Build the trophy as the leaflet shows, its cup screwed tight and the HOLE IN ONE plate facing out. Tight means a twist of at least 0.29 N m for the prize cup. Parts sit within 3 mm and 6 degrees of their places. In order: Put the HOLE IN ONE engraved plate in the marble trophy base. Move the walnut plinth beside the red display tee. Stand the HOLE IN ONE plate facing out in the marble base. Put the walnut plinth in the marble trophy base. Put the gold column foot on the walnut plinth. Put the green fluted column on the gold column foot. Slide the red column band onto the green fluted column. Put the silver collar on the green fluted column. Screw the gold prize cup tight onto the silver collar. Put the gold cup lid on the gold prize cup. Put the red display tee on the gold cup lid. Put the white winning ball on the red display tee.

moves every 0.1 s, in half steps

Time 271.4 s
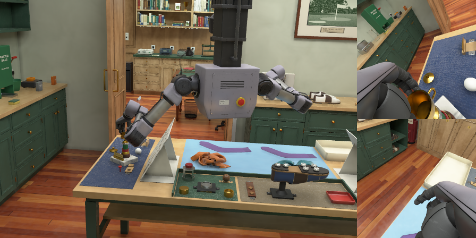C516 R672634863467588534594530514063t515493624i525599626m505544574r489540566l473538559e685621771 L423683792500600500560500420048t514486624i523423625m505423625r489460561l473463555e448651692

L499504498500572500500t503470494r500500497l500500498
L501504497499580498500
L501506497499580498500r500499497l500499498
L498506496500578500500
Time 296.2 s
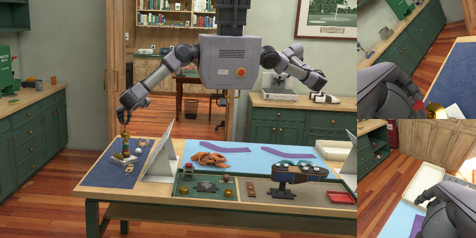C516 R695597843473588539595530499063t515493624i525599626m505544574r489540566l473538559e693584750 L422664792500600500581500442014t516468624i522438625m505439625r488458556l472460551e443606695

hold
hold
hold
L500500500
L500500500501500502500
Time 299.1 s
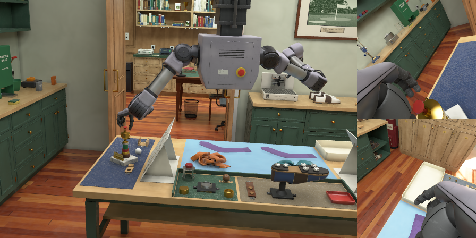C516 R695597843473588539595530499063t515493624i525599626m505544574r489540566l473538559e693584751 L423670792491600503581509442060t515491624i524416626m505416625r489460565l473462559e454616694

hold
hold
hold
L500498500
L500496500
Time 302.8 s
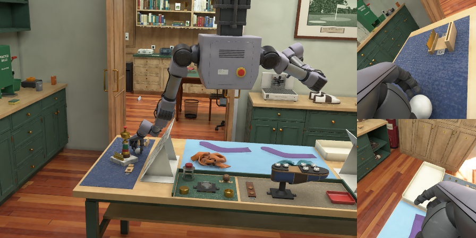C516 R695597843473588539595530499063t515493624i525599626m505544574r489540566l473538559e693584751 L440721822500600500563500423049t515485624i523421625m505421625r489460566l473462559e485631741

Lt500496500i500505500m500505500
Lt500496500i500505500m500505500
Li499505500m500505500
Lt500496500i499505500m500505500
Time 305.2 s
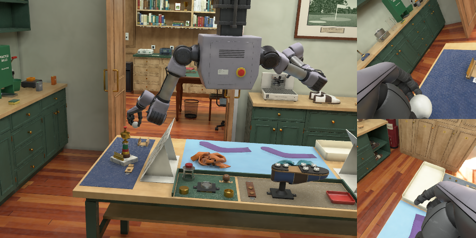C516 R695597843473588539595530499063t515493624i525599626m505544574r489540566l473538559e693584750 L434670813500600501584501446037t515481624i523428626m505429625r488459559l473461554e473630719

L446426413497468499500
L442446410498472501500
L454478426498480501500
L467506449499490498500
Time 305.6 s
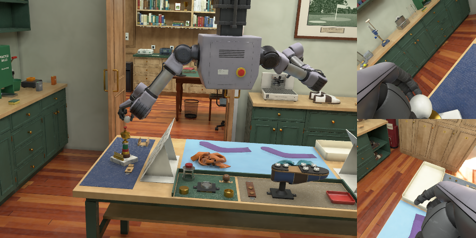C516 R695597843473588539595530499063t515493624i525599626m505544574r489540566l473538559e693584750 L424659796499600500593501463037t515481624i523428626m505429625r488459559l473461554e453618704

L484514475499496498500
L493506490
hold
hold
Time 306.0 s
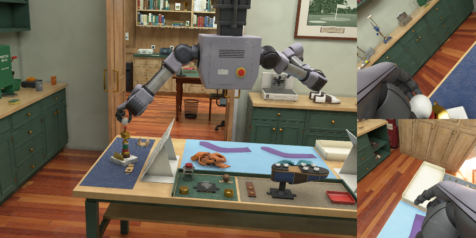C516 R695597843473588539595530499063t515493624i525599626m505544574r489540566l473538559e693584750 L422661792500600500594500465037t515481624i523428626m505429625r488459559l473461554e449614701

hold
L502510495
L503518492
L503518492
L501510497
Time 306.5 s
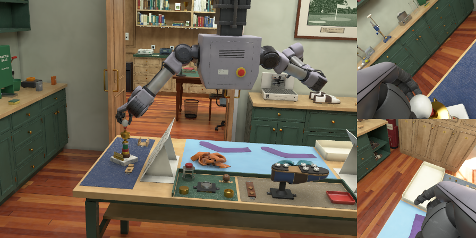C516 R695597843473588539595530499063t515493624i525599626m505544574r489540566l473538559e693584750 L422664791500600499594500465037t515481624i523428626m505429625r488459559l473461554e451615700

L500506500
L500504500
L500504500
hold
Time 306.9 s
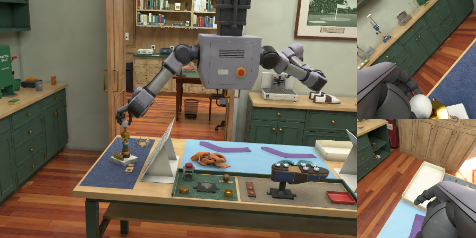C516 R695597843473588539595530499063t515493624i525599626m505544574r489540566l473538559e693584750 L422665791500600500594500465037t515481624i523428626m505429625r488459559l473461554e452616700

hold
L501502502
L503502501
hold
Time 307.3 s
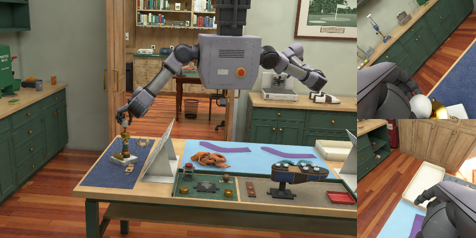C516 R695597843473588539595530499063t515493624i525599626m505544574r489540566l473538559e693584750 L423664792500600500594500465037t515481624i523428626m505429625r488459559l473461554e452616700

hold
hold
Lt501495499m500502500
Lt500498500i500501500m500501500
Lt500501500i500499500m500499500
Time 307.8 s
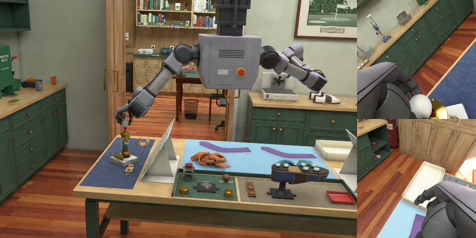C516 R695597843473588539595530499063t515493624i525599626m505544574r489540566l473538559e693584750 L423665791500600500594500465038t515481624i523428626m505428625r488459559l473461554e452616700

hold
L500502500t500501500i500499500m500499500
Lt500501500i500499500m500499500
Lt500503500i500497500m500497500
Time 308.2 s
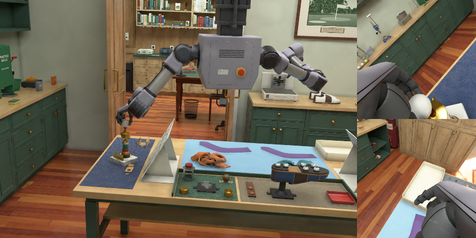C516 R695597843473588539595530499063t515493624i525599626m505544574r489540566l473538559e693584750 L423665791500600500594500465041t515482624i523426626m505427625r488459559l473461554e452616700

Lt500506500i501492500m500492500r500501502l500500502
Lt500509500i501490500m500489500r500501504l500501503
Lt500510500i501489499m500489500r500501505l500501504
Lt500506500r500500504l500501503
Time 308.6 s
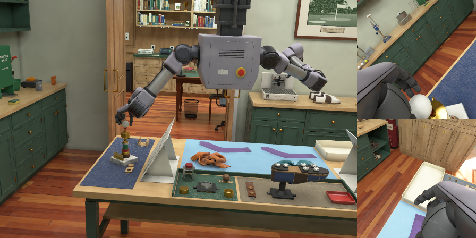C516 R695597843473588539595530499063t515493624i525599626m505544574r489540566l473538559e693584751 L423665791500600500594500465059t515491624i524416626m505417625r489460563l473462557e452616700

Li500497500m500496500r500500503l500500502
hold
Ll500500501
hold
L500498500
L500490500
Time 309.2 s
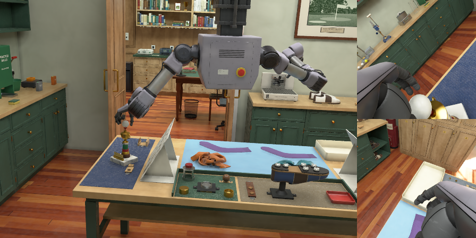C516 R695597843473588539595530499063t515493624i525599626m505544574r489540566l473538559e693584751 L423665791500600500594500465066t515494624i524413626m505413625r489460566l473462559e452616700

L500468500
L504444498
L516428486
L530430470
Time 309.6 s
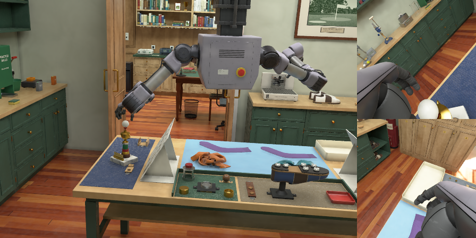C516 R695597843473588539595530499063t515493624i525599626m505544574r489540566l473538559e693584751 L424655790500600500594500465066t515494624i524413626m505413625r489460566l473462559e444608698

L543454460
L544480462
L533496476
hold
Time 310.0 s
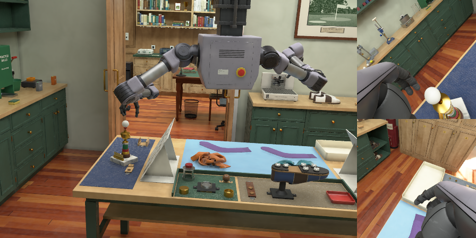C516 R695597843473588539595530499063t515493624i525599626m505544574r489540566l473538559e693584750 L432648783500600500594500465066t515494624i524413626m505413625r489460566l473462559e437597693

L500500500
hold
hold
hold
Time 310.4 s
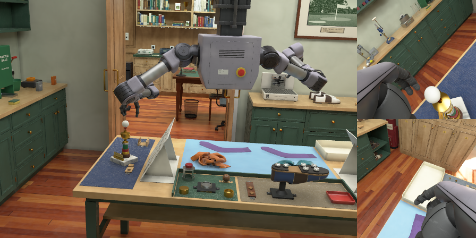C516 R695597843473588539595530499063t515493624i525599626m505544574r489540566l473538559e693584751 L432648783500600500594500465066t515494624i524413626m505413625r489460566l473462559e437597693

hold
hold
hold
hold
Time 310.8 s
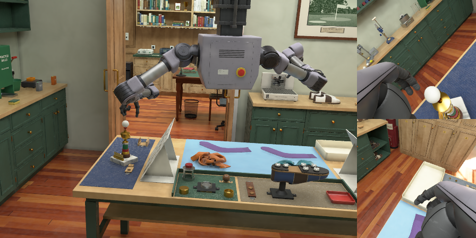C516 R695597843473588539595530499063t515493624i525599626m505544574r489540566l473538559e693584750 L432648783500600500594500465066t515494624i524413626m505413625r489460566l473462559e437597693

hold
hold
hold
hold
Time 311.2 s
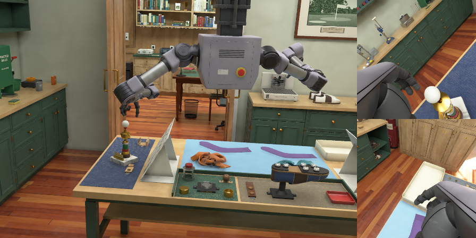C516 R695597843473588539595530499063t515493624i525599626m505544574r489540566l473538559e693584750 L432648783500600500594500465066t515494624i524413626m505413625r489460566l473462559e437597693

done
